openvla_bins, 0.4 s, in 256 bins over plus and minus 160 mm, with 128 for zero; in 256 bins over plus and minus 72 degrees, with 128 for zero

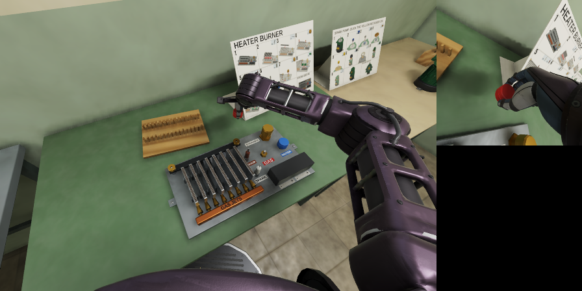R 77 -122 637, 0 58 82, 7 -82 58, 27, tips 16 24 106, 21 65 107, 2 61 106, -8 33 55, -18 33 50. Base. Camera 533, 0 -59 -81

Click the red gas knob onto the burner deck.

168 180 90 128 128 128 38 128 128 128 128 128 128 128 128 128 128 128 128 128 128 128 128 128 128
